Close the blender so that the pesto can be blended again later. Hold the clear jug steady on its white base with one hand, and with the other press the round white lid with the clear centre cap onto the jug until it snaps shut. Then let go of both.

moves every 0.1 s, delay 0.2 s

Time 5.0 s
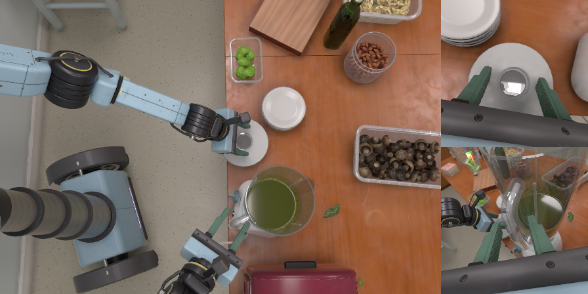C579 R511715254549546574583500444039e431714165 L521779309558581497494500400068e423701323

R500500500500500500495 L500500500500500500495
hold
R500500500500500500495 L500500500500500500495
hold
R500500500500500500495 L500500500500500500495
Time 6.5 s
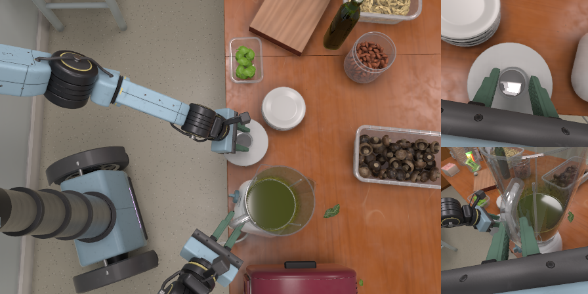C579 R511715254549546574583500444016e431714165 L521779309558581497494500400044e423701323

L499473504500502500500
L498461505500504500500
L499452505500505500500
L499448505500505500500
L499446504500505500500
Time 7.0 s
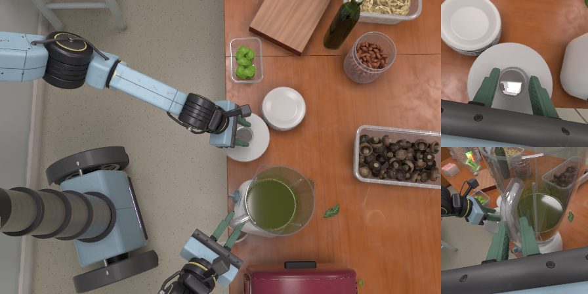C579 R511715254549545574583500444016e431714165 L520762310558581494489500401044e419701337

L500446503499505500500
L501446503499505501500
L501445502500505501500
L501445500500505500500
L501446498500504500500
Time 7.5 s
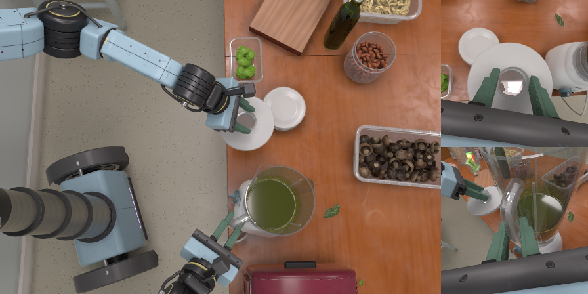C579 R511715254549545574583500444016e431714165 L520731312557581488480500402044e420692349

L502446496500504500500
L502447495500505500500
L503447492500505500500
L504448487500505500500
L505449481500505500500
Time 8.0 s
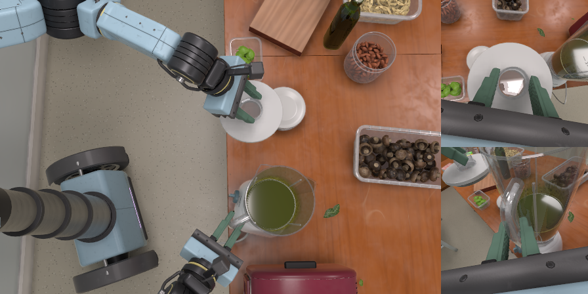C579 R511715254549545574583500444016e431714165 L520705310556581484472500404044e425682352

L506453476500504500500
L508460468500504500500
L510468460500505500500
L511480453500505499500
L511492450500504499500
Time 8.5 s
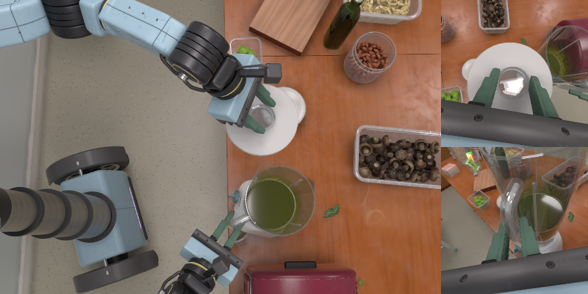C579 R511715254549545574583500444016e431714165 L524678294553582478462500407044e436663341

L512502450500504500500
L512507451500504500500
L509511458500504499500
L507511468500503499500
L505508479499502500500
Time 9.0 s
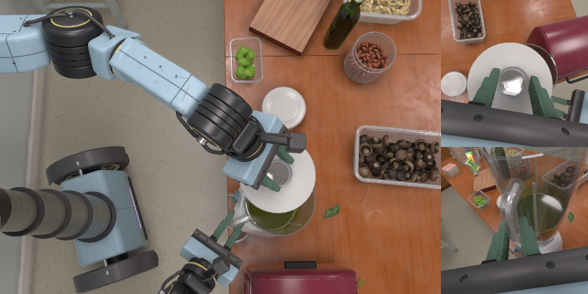C579 R511715254549545574583500444016e431714165 L530678269552582474455500410044e441658323

L503505487
hold
L500500499
hold
L500500500
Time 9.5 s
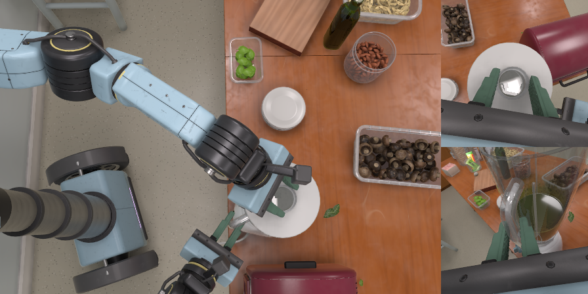C579 R511715254549545574583500445016e431714165 L532681261551581473453500412044e442656313

hold
L501502500
L501504499
L500506499
L500506500
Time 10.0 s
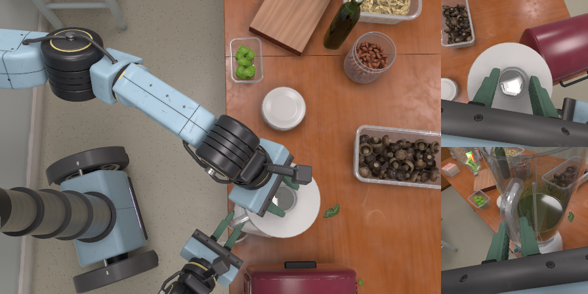C579 R511715254549545574583500444016e431714165 L532682261551581473453500412044e442656313

L500505501
L500505500
L500505500
L500505500
L500505500e499506498
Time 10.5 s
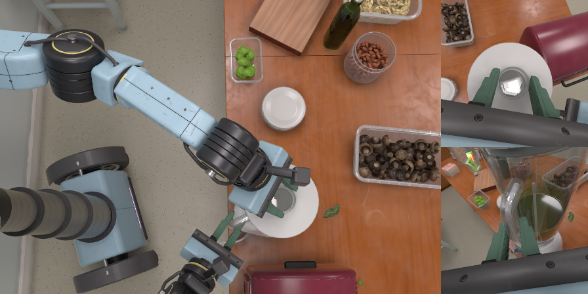C579 R511715254549545574583500444016e431714165 L532686260551581473453500412044e442658313

L500505500
L500506500
L500507500500501500500
L500509500
L500511500500500501520
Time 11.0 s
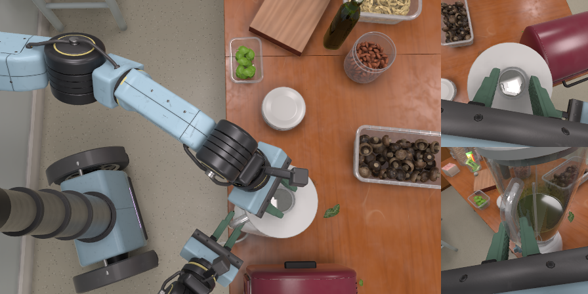C579 R511715254549546574583500444016e431714165 L532687261552581472453500412044e441660313

L500513500
L501515500
L501506499
L500509500
L500511501
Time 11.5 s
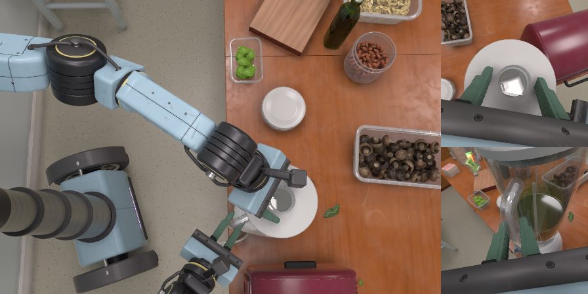C579 R511715254549545574583500444016e431714165 L532690260552581472453500412064e441662313

L500513501
L500516501
L500518501
L500521501
L500523501
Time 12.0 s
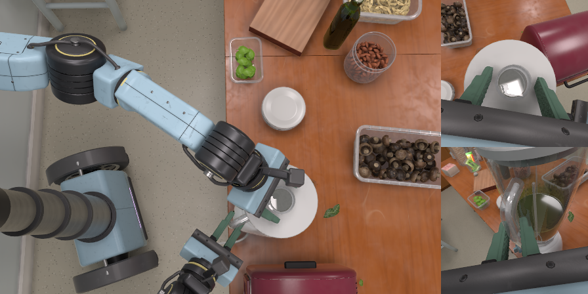C579 R511715254550545574583500444016e431714165 L532690260553580471452500412064e441663314

L500526501
L500528501
L500531501
R502501500500500500500 L502501500500500501500
hold
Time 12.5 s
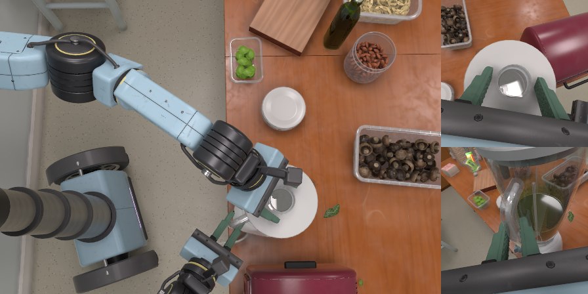C579 R511715254550545574583500444016e431714165 L532690260554579470452500412064e441664314

L503502499
hold
R501501500
hold
L500501500
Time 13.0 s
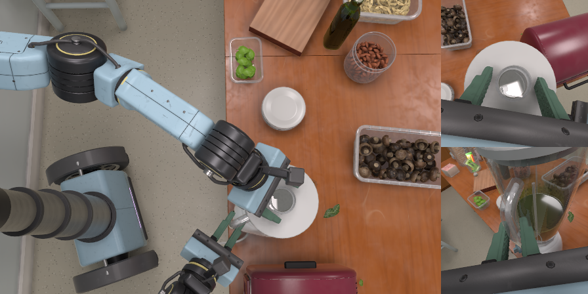C579 R511715254549545574583501444016e431714165 L533690260554579470452500412064e441663314

L500500500
L500499500
L500497500500500500500
hold
L500498500
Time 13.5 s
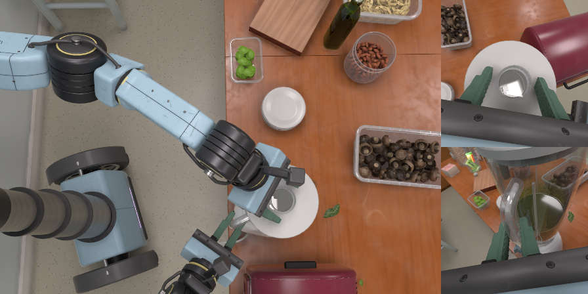C579 R511715254549545574583501444016e431714165 L533690260554579471452500412064e441663314

hold
hold
hold
R501501500500500500540 L499494501500500500540
R501501500500500500540 L497487502500500500540
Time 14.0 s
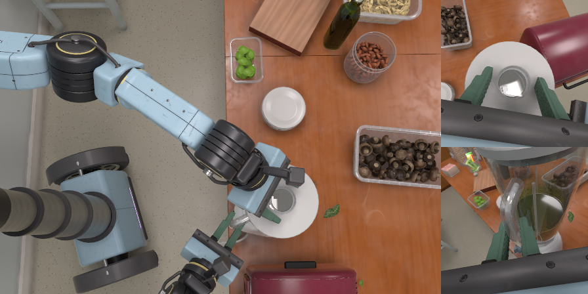C579 R511715254549545574583501444016e431714165 L533689260554579471452500412064e441663314

R501501500500500500540 L493477504500500500540
R499499499500500500540 L488468507500500500530
R495496495500500500540 L483465509
R491492489500500500540 L481466511
R486486478500500500530 L482472510
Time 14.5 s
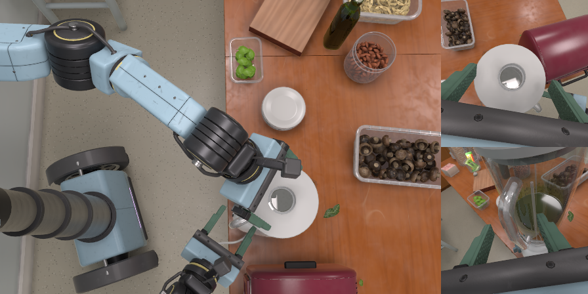C579 R510715253549546574583501444080e431714164 L527675263554579471452500412110e441659321

R480482470 L485477508
R479481469 L489485505
R482483474 L493492504e500500503
R487488482 L497497502
R493493489
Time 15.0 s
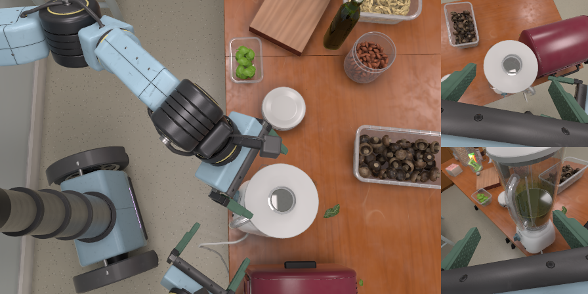C579 R501706238549546574583501444110e423707149 L520664267554579471452500412110e441656327

R497497495 L500500500
hold
R500500500
hold
hold
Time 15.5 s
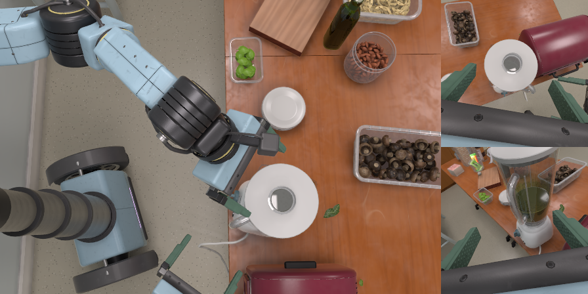C579 R499704235549546574583501444110e420705146 L520664267554579471452500412110e441656327

hold
hold
hold
hold
hold
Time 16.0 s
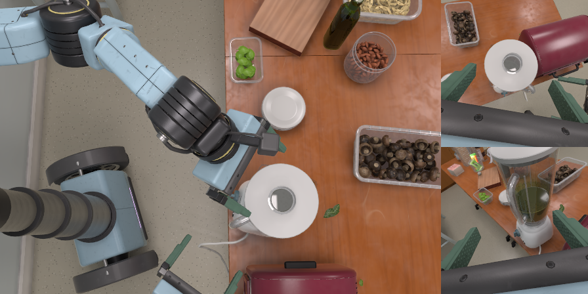C579 R499704235549546574583501444110e420704146 L520664267554579471452500412110e441656327

hold
hold
hold
hold
hold
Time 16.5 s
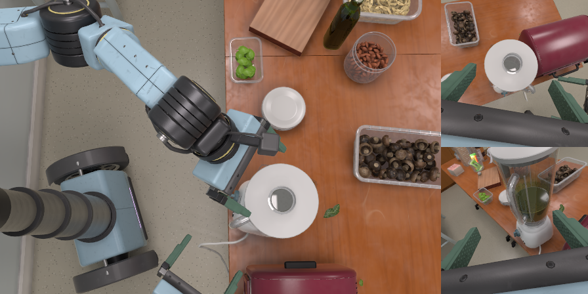C579 R499704235549546574583501444110e420704146 L520664267554579471452500412110e441656327

hold
hold
hold
hold
hold
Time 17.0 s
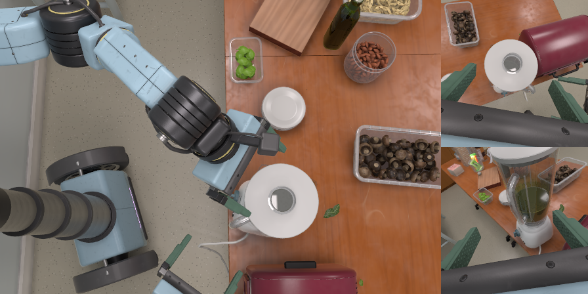C579 R499704235549546574583501444110e420704146 L520664267554579471452500412110e441656327

done
